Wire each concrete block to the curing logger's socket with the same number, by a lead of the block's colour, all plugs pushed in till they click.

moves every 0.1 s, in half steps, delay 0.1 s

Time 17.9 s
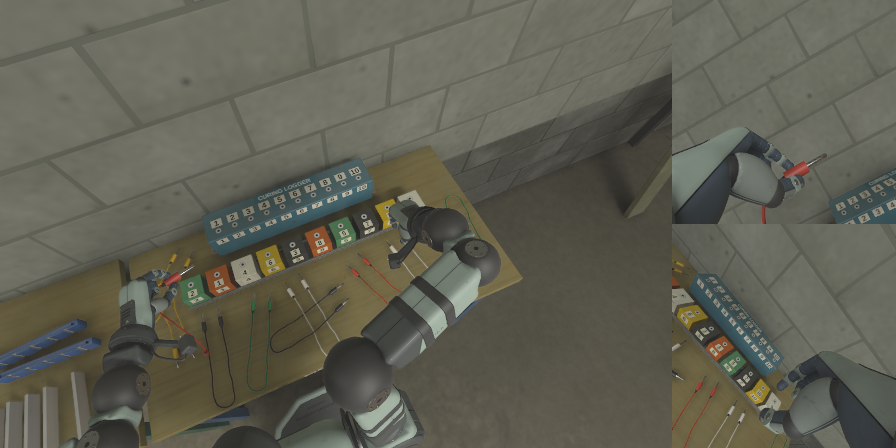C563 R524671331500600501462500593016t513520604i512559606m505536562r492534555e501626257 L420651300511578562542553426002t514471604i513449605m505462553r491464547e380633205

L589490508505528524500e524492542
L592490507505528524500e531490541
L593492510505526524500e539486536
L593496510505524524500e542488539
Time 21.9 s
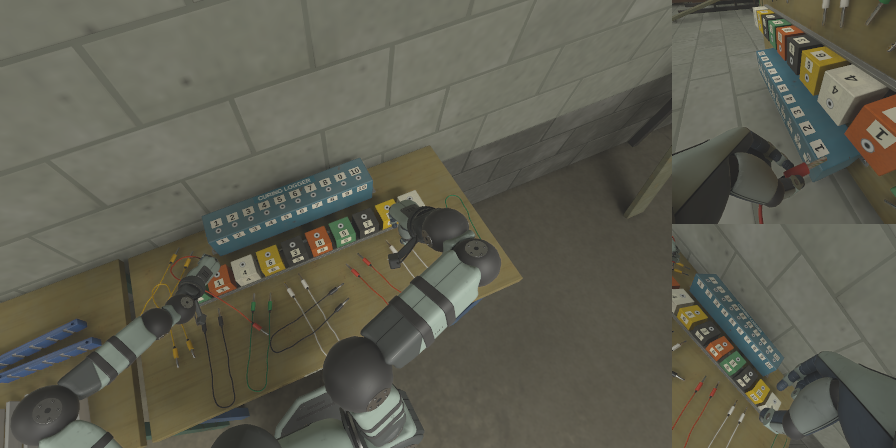C563 R524671331500600501462500593016t513520604i512559606m505536562r492534555e501626257 L391739340448563557427501432002t514471604i513449605m505462553r491464547e367667245

L498544499
L501522498e496522509
hold
hold
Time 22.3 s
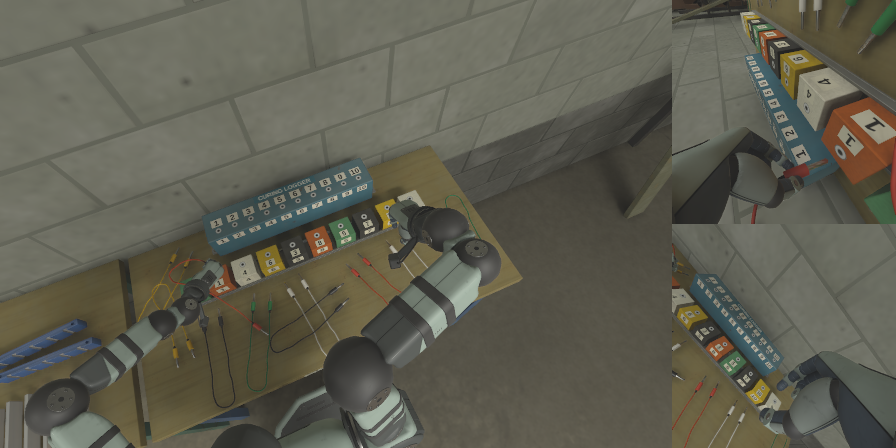C563 R524671331500600501462500592016t513520604i512559606m505536562r492534555e501626257 L390746340448563557426500433002t513471604i513449605m505462553r491464547e366671247

hold
L500506494499500497500
L501512492499500493500
L501516492
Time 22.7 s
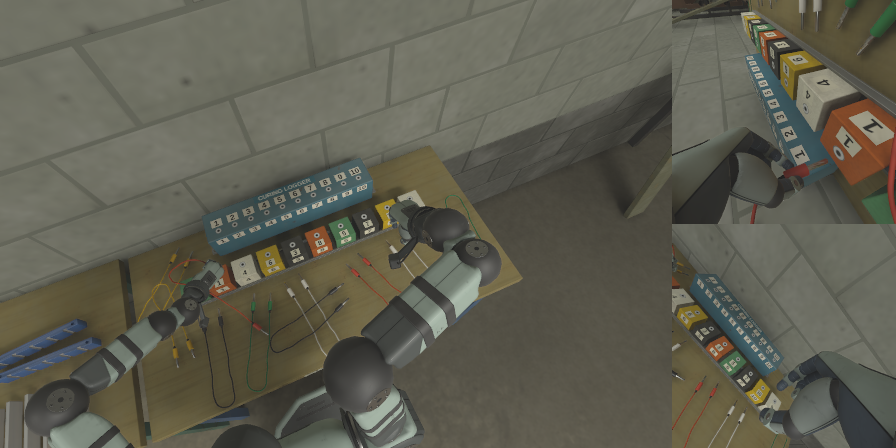C563 R524671331500600501462500593016t513520604i512559606m505536562r492534555e501626257 L390747340450565557426502432002t513471604i513449605m505462553r491464547e366672247

L500514496
L501512498
L501508498
L501508498
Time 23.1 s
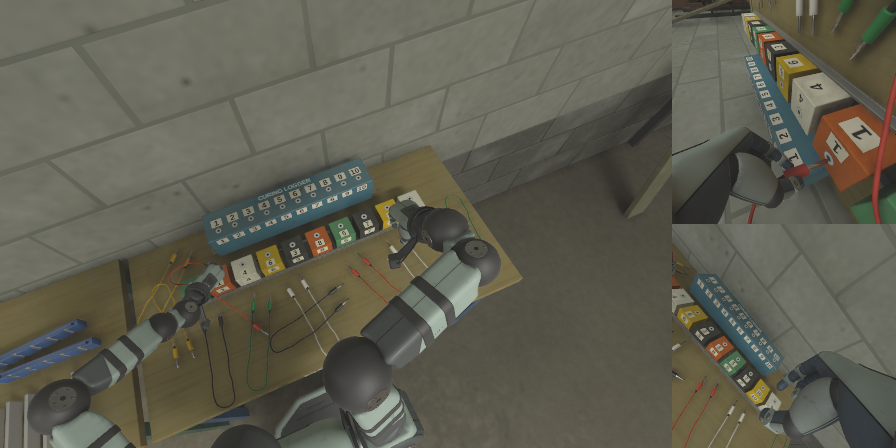C563 R524671331500600501462500593016t513520604i512559606m505536562r492534555e501626257 L390750339450565557426502432002t513471604i513449605m505462553r491464547e365673247

L501506498
L501504498
hold
hold
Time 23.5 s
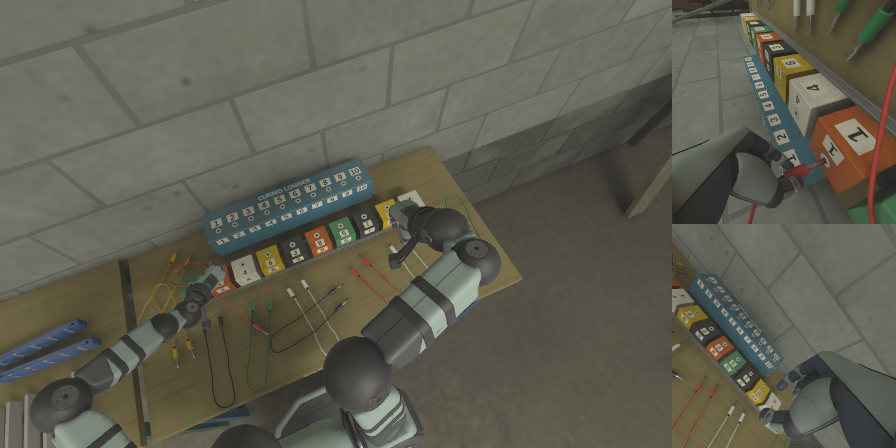C563 R524671331500600501462500593016t513520604i512559606m505536562r492534555e501626257 L390751339450565557426502432002t513471604i513449605m505462553r491464547e365674248

hold
L502500496t501490497i502511496
L502504496502500501500t502489497i502512496
L502508496
L501512498
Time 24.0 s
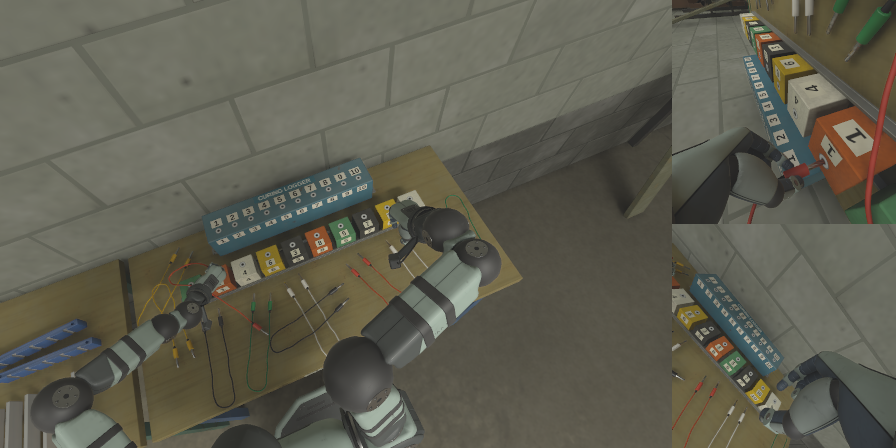C563 R524671331500600501462500593016t513520604i512559606m505536562r492534555e501626257 L391752339450565557426502433002t514471604i513450605m505462553r491464547e365675248

L501514498
L499516497
L497516497t502486495i502514494
L497516497t502483494i503517493
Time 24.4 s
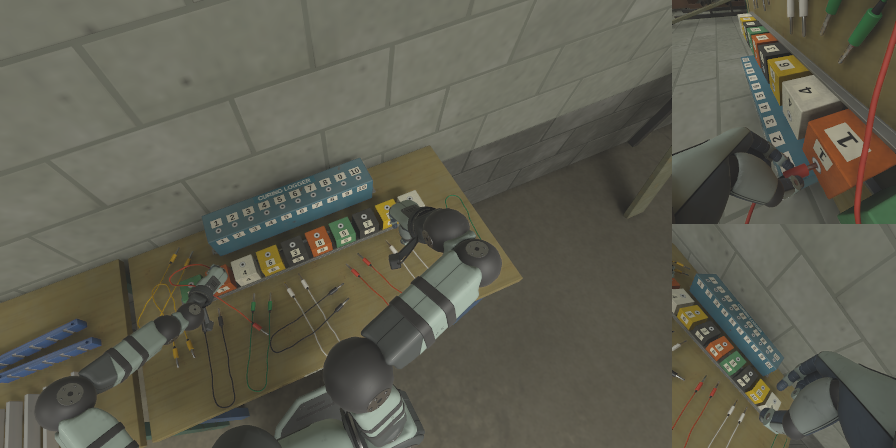C563 R524671331500600501462500593016t513520604i512559606m505536562r492534555e501626257 L391755339450565558426503433002t513470604i513450605m505462553r491464547e366676249

L498516495t503480492i504520491
L498518495t504477490i504522490
Lt506475488i505524488
Lt506474488i505525487
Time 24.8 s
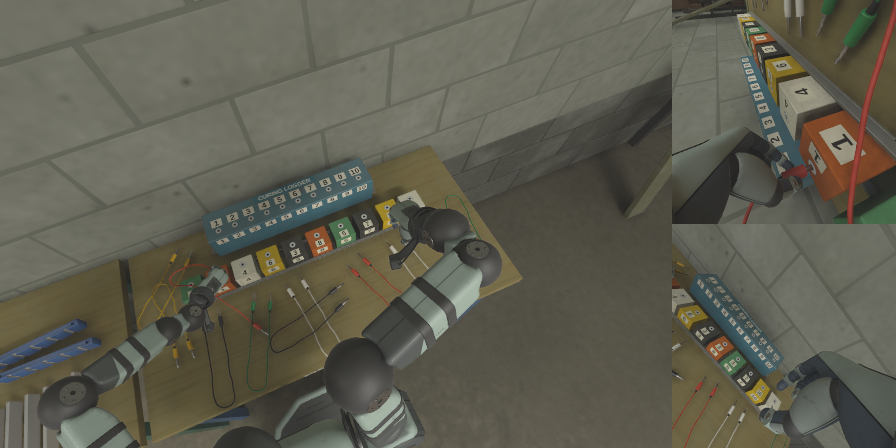C563 R524671331500600501462500593016t513520604i512559606m505536562r492534555e501626257 L391756339450564558426503433001t512470604i513450604m505462553r491464547e366677249

hold
Lt506475488
L498508495t505481492i504520491
L498504495t501493498i501507498
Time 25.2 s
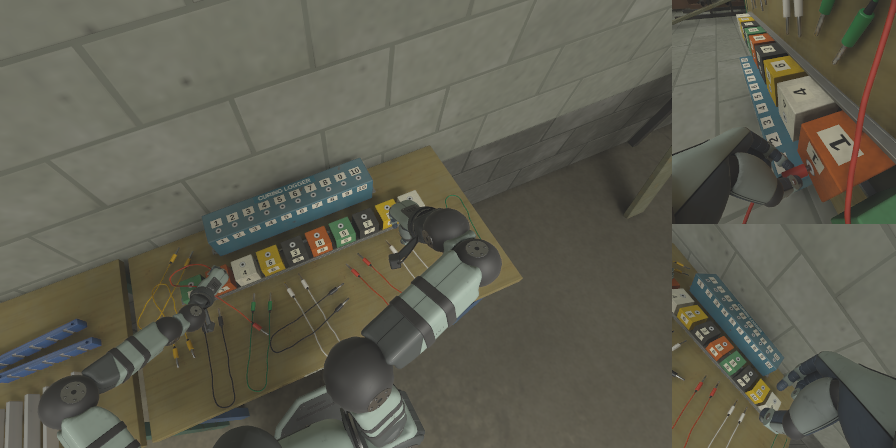C563 R524671331500600501462500593016t513520604i512559606m505536562r492534555e501626257 L391756339450564558426503433001t512469604i513450604m505462553r491464547e365678249

L497498497t500501500i500499500
L497498497
L499494497t500501500
L498478504499500502500t500501500i500500499
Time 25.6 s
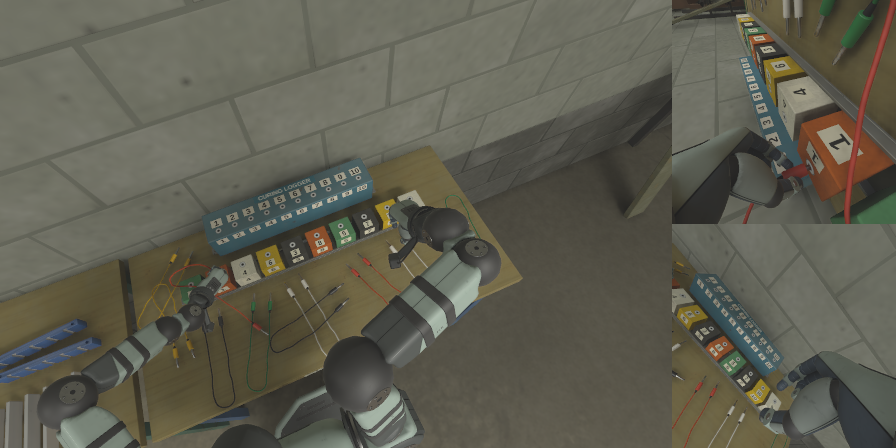C563 R524671331500600500462500593016t513520604i512559606m505536562r492534555e501626257 L390756339450565557426502433004t512471604i513447605m505462553r491464547e365677249

L498462510497500503500t501499500i500501500m500501510r500503509e507480499
L501468509497500503500t501492498i501507498m500501508r500502507e504488500
L501488503t501490497i501508498m500500504r500501503e504496502
Lt501490497i501509497m500500497r500500498
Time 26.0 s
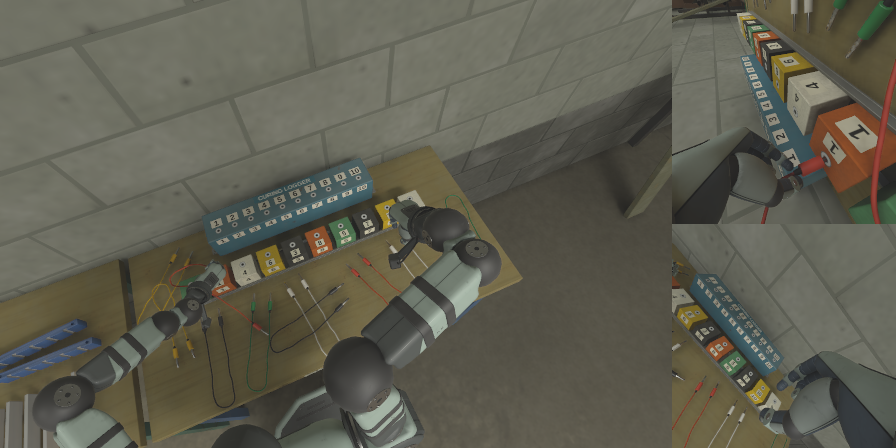C563 R524671331500600501462500593016t513520604i512559606m505536562r492534555e501626257 L390751340449565556426500433000t513468603i514452603m506463560r491466553e366674249

Lt501490497i501507498m500500497r500500498
Lt501495499i500503500m500500497r500500498
Lm500500497r500499498
Lt501493498i501505499
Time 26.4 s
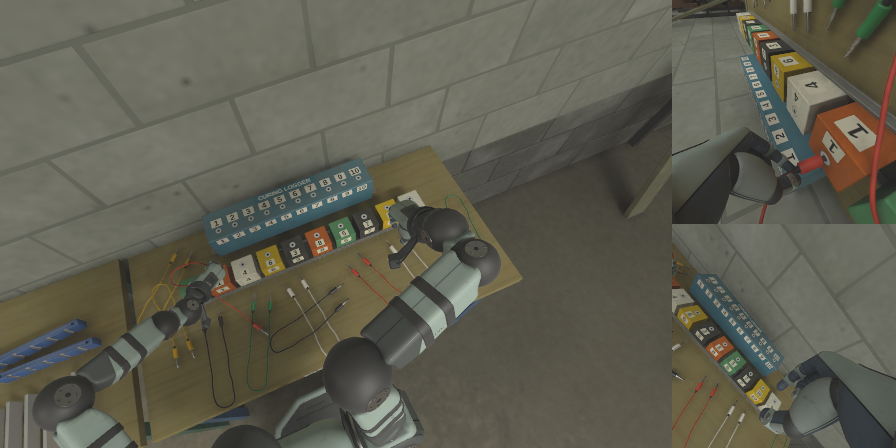C563 R524671331500600501462500592016t513520604i512559606m505536562r492534555e501626257 L390751340449565556426500433000t512467603i514453604m506463556r491466550e366674249

L501502498t501490496i501508497m500500498r500499498
L502510496t501493498i501505498m500499498r500499498
L502518494t501491497i501507498
L503524493t502489496i501508497
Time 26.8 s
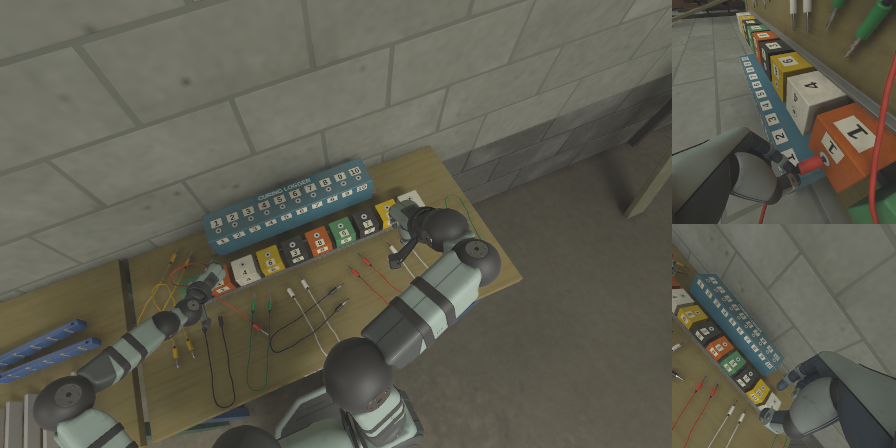C563 R524671331500600501462500592016t513520604i512559606m505536562r492534555e501626257 L390752340449565556426500432000t510466603i514453604m506462553r491464548e366674249

L501530492t504487495i502511496r500499499
L500534489t505485494i502513494
L501536487t506483493i503515493
L503534488t506482493i503516493
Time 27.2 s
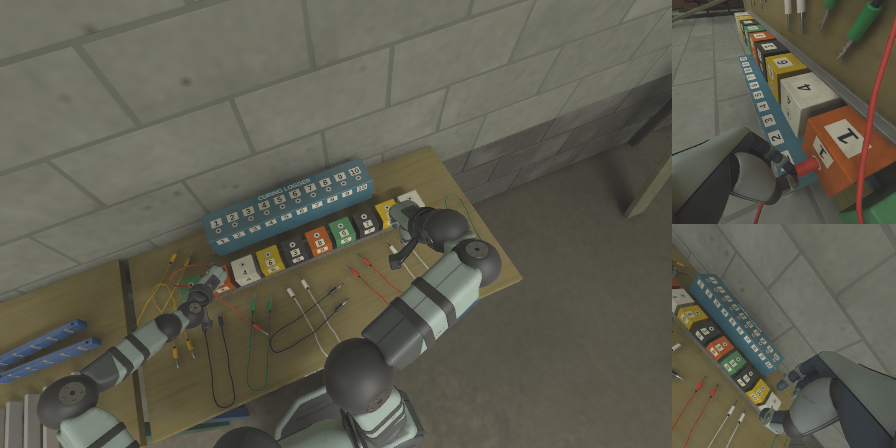C563 R524671331500600501462500593016t513520604i512559606m505536562r492534555e501626257 L390754340449564558427502432000t508466603i514454604m506462553r491463547e366676250

L502538486
hold
hold
L501528492
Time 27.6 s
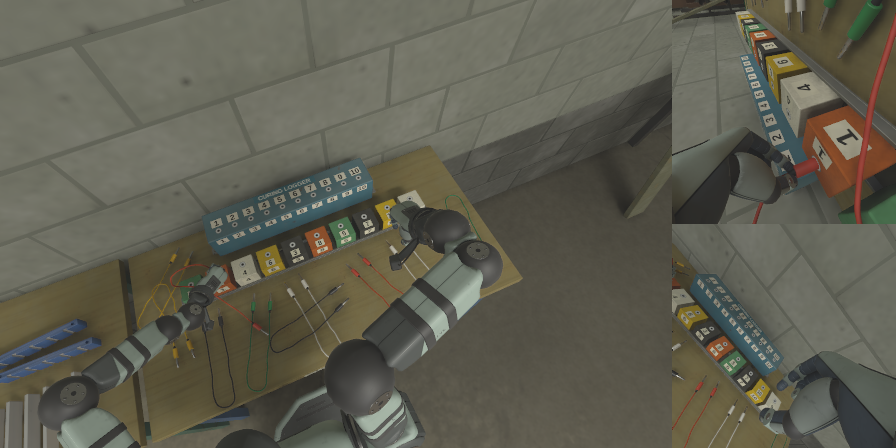C563 R524671330500600501462499593016t513520604i512559606m505536562r492534555e501626257 L390754340449563558427503432000t508465603i514453604m506462553r491463547e366677250

L502516496
L500504500
L502496501
L502494501
